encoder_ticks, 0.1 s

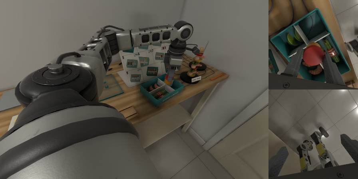R joints 149 65 -121 119 -59 99 -100, 330 -279 268, 0 0 -100, -50 -87 0, 110. L joints 82 62 -76 90 87 -97 -15, 468 365 108, -1 0 -100, -66 -75 1, 41. Torso joints 409. Base. Head 59 43. Camera 83 72 428, 38 63 -68, 86 -51 0
3739,2783,667,3397,1373,3178,908,110,2979,2757,1182,3069,3032,945,1881,41,409,0,0,2048,2722,2532

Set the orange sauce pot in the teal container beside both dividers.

3742,2780,670,3393,1379,3182,908,110,3009,2688,1154,2987,3026,949,1865,39,406,0,0,2048,2722,2532
